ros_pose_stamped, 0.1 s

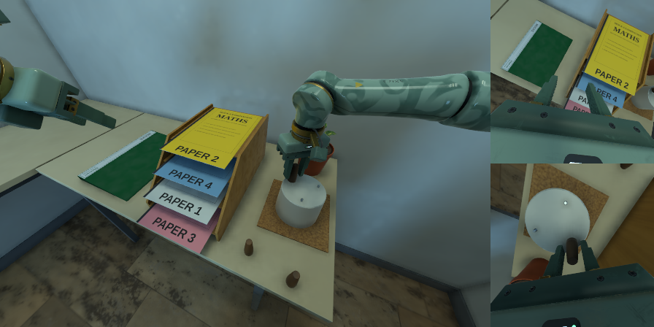R 513 -201 137, -1 2 -100, -7 100 2, 32. L 552 231 314, 62 -19 -76, -31 -95 -2, 55. Base. Head -9 43. Camera 217 -13 468, 73 -12 -68, -16 -99 0
right_pose: {position: {x: 0.5128, y: -0.2012, z: 0.1373}, orientation: {x: 0.035, y: -0.999, z: -0.010, w: 0.002}}
right_gripper: {position: 0.0317}
left_pose: {position: {x: 0.5524, y: 0.2311, z: 0.3145}, orientation: {x: 0.926, y: -0.152, z: 0.342, w: 0.047}}
left_gripper: {position: 0.0551}
base: {forward: 0.0000, left: 0.0000, turn_left: 0.000}
head: {pan: -0.164, tilt: 0.744}

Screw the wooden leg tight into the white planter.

right_pose: {position: {x: 0.5128, y: -0.2020, z: 0.1378}, orientation: {x: 0.036, y: -0.999, z: -0.010, w: 0.002}}
right_gripper: {position: 0.0000}
left_pose: {position: {x: 0.5523, y: 0.2310, z: 0.3146}, orientation: {x: 0.926, y: -0.152, z: 0.342, w: 0.047}}
